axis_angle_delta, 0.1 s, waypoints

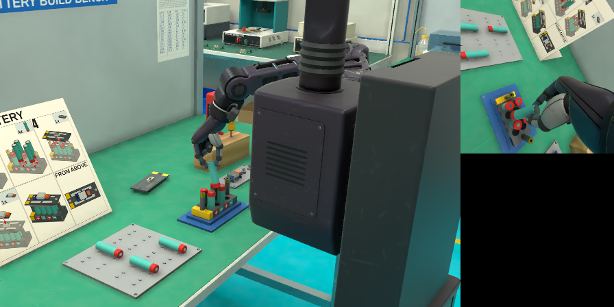R 442 -224 136, -18 -17 -97, 82 51 -24, 6, tips 13 26 104, 13 52 105, 6 37 53, -9 36 47, -18 35 43. Base. Camera -317 674 605, 58 -74 -35, -78 -62 3

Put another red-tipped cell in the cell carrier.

position: 0.0 -0.1 -3.0; rotation: 0.52 0.62 0.59 1.1; gripper: 0.0; thumb: 0.1 0.9 -0.3; index: 0.1 -1.0 -0.3; middle: 0.0 0.0 0.0; ring: 0.1 -0.1 0.1; little: 0.0 0.0 0.0
base: 0.0 0.0 0.0
